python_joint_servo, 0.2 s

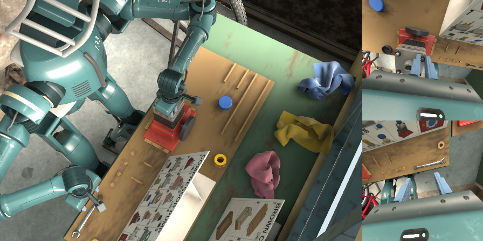R joints 91 86 -81 134 -82 97 -130, 302 -327 215, -1 1 -100, -3 -100 -1, 58. L joints 92 25 -81 109 96 -99 82, 384 48 234, -1 0 -100, -6 -100 0, 12. Torso joints 385. Base. Camera 750 -527 1696, -20 35 -91, 87 48 -1
right.servo_j([1.580, 1.501, -1.408, 2.335, -1.435, 1.696, -2.271])
right.gripper.move(0.058)
left.servo_j([1.613, 0.431, -1.418, 1.901, 1.676, -1.726, 1.424])
left.gripper.move(0.012)
torso.move(0.385)
base.move(0.000, 0.000, 0.000)

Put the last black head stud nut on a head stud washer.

right.servo_j([1.580, 1.501, -1.408, 2.333, -1.436, 1.696, -2.272])
left.servo_j([1.602, 0.437, -1.424, 1.910, 1.658, -1.712, 1.425])
left.gripper.move(0.000)
